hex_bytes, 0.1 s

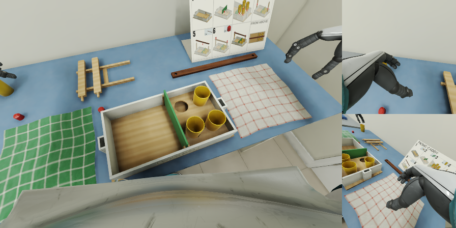R 397 288 317, -27 94 -22, -63 0 78, 70, tips 15 4 124, 21 89 125, 4 90 125. L -575 334 350, 29 85 44, 84 -1 -54, 80, tips 15 1 124, 21 -94 126, 4 -94 125. Base. Camera 491, 0 88 47, 100 0 0

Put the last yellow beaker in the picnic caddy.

8008008008008008004488008008008008008008008008007A07207F38407F97BB2A1800800800800800800800800800800800800
